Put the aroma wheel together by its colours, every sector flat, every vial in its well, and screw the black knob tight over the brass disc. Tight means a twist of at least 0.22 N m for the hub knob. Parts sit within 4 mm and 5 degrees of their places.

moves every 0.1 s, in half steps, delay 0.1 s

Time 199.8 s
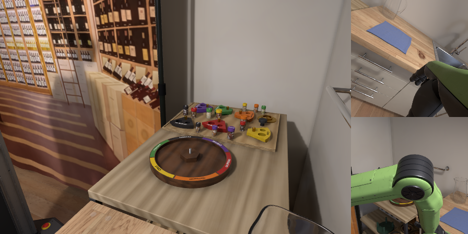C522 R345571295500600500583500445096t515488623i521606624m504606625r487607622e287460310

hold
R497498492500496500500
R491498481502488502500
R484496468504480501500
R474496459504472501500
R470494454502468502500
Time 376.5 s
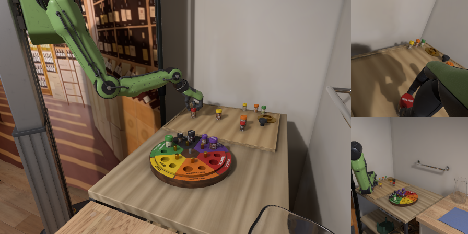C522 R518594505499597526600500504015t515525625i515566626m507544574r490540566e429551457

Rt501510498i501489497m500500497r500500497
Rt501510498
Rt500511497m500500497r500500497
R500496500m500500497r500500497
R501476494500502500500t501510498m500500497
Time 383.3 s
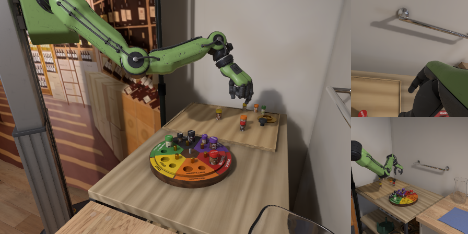C522 R558561447510597523568510427027t515517624i515576626m506543574r490541566e464526437

R541472581497462492500
R539472578497464492500
R535476568497468490500
R528480559497472490500
R520484546497478492500
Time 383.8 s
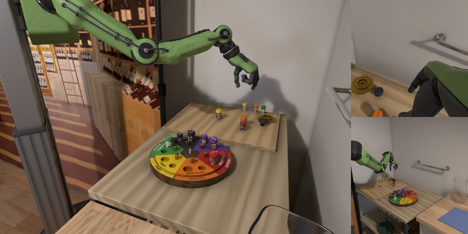C522 R568555467509597523588503453027t515517624i515576626m506543574r490541566e470519449

R514486532497486496500
R506494517498492498500
hold
hold
hold
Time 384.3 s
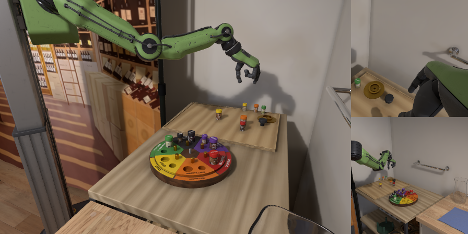C522 R571552474509597522593499465027t515517624i515576626m506543574r490541566e472516453

hold
R500506500e500508500
R500520500e500520500
R500534500e500534500
R500546500e500542500
R500556500e498546500
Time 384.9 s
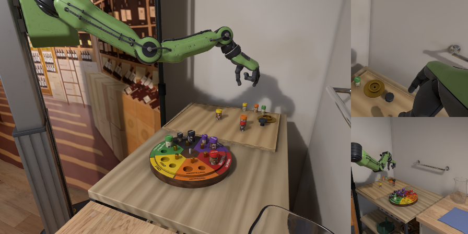C522 R571556474509597522593499464027t515517624i515576626m506543574r490541566e472520453

R500550500e498544500
R500544502e500544500
R500542502e500546500
R500548500e500548500
R500546500e500548500
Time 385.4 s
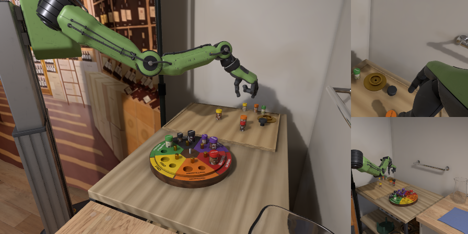C522 R571569474509597522593499464027t515517624i515576626m506543574r490541566e472531453

R500546500e500546500
R500544500e500546500
R500546500e500546500
R500546500e500546500
R500542500e500546500
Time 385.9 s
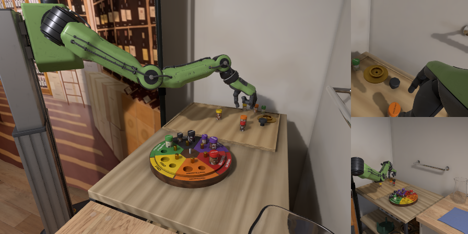C522 R571581474509597522593499464027t515517624i515576626m506543574r490541566e472544453

R500532500e502544500
R500520500e502530500
hold
hold
hold
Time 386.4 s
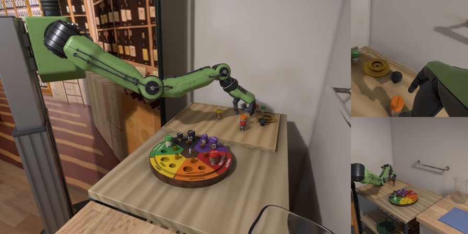C522 R571588474509597522593499464027t515517624i515576626m506543574r490541566e472552453

hold
R504506512502498500500
R507510521
R507518521504498499500
R504526514
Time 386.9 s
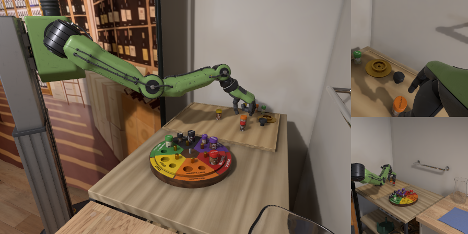C522 R572589476509597523594499465027t515517624i515576626m506543574r490541566e473551455

R501528506
R500522502
R500512500500500500500
hold
hold
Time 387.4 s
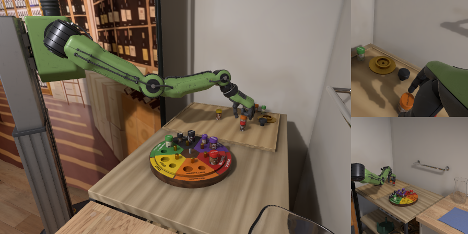C522 R573594478509597524594500466027t515517624i515576626m506543574r490541566e473551456

Rt500505500i500495500
Ri500494500
Rt500505500i500494500
Rt500504500i500494500
Rt500504500i500494500
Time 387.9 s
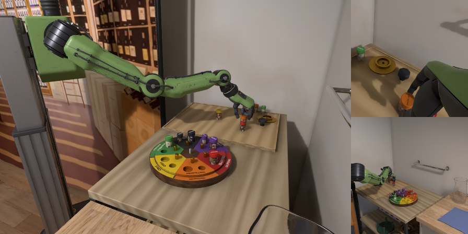C522 R573594478509597524594500466019t515523625i515570626m506543574r490541566e473551456

Rt500504500i500494500
Rt500505500i500493500
Rt500502499i500496499
Rt500506498i501492497m500500499r500500499
Rt501511497i502489496m500500497r500500497
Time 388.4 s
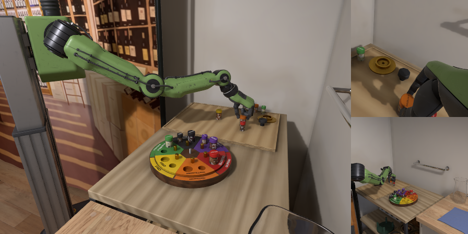C522 R573594478509597524594500466015t515525625i515565626m506543574r490541566e473551456

hold
Rm500500497r500500497
R500496500m500500497r500500497
R503476494500502498500m500500497
R510454483501506494500m500500497r500500497
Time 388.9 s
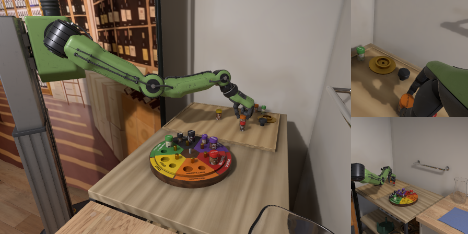C522 R573594478509597524594500466014t515525624i515564625m506544569r490541561e473551456

R514450454504514487500
R515462427504520483500m500500497r500501497
R504482411504522483500
R494496408502522486500m500500497
R479508402500522488500m500501498r500501499
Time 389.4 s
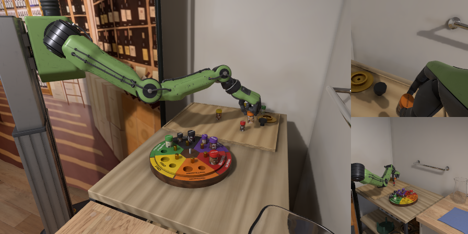C522 R576585462524594524587490452014t515525624i515564625m507544565r490542557e471554447

R468512397498522486500
R458518395498520484500
R453518393497516480500
R450516398495510476500
R449514402493502475500
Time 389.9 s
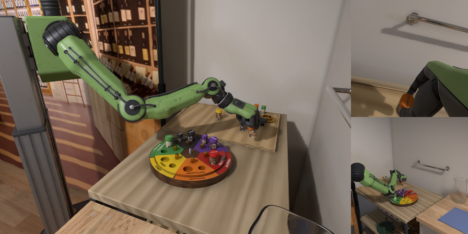C522 R567588435541589518576477439014t515525624i515564625m507545563r490542556e459564425

R447512406491494475500
R447508408491486477500
R448504414489476481500
R449502420488470487500
R454500429487466496500
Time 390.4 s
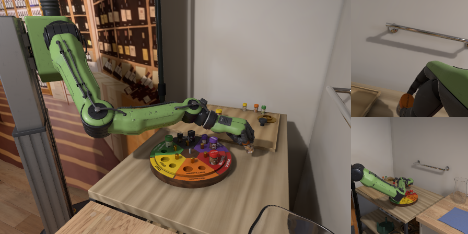C522 R554590412556581517576458450014t515525624i515564625m507545563r490542556e440559394

R461498437488464502500
R467496446489462508500
R472492453487464512500
R474490459488466516500
R477490463489468520500
